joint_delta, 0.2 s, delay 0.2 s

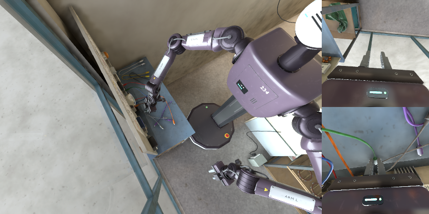R joints 46 49 -76 76 -43 -29 109, 543 -310 22, 32 -5 -94, 16 99 0, 11. L joints 57 73 -80 123 -63 -32 131, 407 270 165, 30 0 -96, 0 100 0, 30. Torso joints 858. Base. Camera 589 61 1125, -12 -29 -95, -87 50 -4

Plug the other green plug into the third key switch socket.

R484541501574517472515489 L500501500502500499501500 B500500500
